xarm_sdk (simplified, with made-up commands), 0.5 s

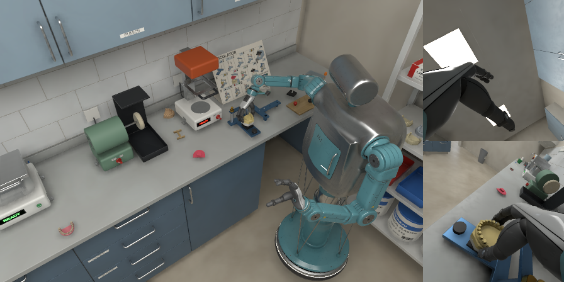R 288 -493 976, -5 19 -98, 97 25 0, 62, tips 16 9 125, 24 86 125, 7 86 125. L 498 217 1237, 97 -6 22, 23 9 -97, 96, tips 15 12 123, 21 -106 124, 4 -106 125. Base. Camera 920 854 2232, -21 -69 -70, -95 32 -3
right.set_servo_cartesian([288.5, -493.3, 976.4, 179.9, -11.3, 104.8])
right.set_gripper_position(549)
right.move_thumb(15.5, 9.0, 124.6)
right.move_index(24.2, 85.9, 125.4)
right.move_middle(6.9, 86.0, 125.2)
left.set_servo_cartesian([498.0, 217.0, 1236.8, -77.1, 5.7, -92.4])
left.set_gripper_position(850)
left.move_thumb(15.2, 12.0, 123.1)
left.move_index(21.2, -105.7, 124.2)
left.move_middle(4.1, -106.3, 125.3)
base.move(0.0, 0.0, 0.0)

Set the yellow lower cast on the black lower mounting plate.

right.set_servo_cartesian([288.9, -493.3, 968.5, 179.9, -11.3, 105.3])
right.set_gripper_position(417)
right.move_thumb(17.9, 40.1, 119.5)
right.move_index(22.7, 69.8, 124.3)
right.move_middle(6.4, 71.0, 122.9)
left.set_servo_cartesian([497.9, 217.2, 1236.9, -77.1, 5.7, -92.3])
base.move(0.0, -0.3, 0.0)
